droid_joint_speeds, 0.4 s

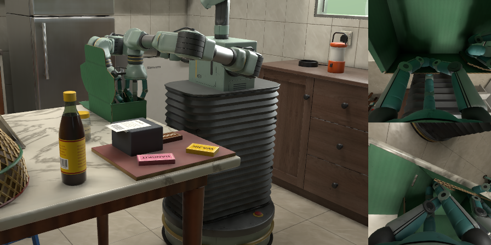R joints 95 28 -88 89 -100 104 118, 486 -72 28, -22 27 -94, 2 96 27, 27, tips 0 33 131, 9 11 155, -15 8 155. L joints 107 19 -96 101 -108 105 -11, 458 37 53, 0 -1 -100, 52 -86 1, 0, tips 0 5 145, 6 -3 145, -8 -6 146. Torso joints 135. Base. Camera 1194 1570 453, -51 -81 -27, -85 53 2

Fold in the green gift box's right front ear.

[-0.03, 0.11, 0.09, 0.05, 0.02, -0.09, -0.03, 0.76, 0.000, 0.002, -0.005, 0.008, 0.000, -0.001, 0.000, 0.000, 0.000, 0.00, 0.00, 0.00, 0.00, 0.00, 0.00, 0.00, 0.80, 0.000, 0.000, 0.000, 0.000, 0.000, 0.000, 0.000, 0.000, 0.000, 0.000, 0.000, 0.000, 0.000]
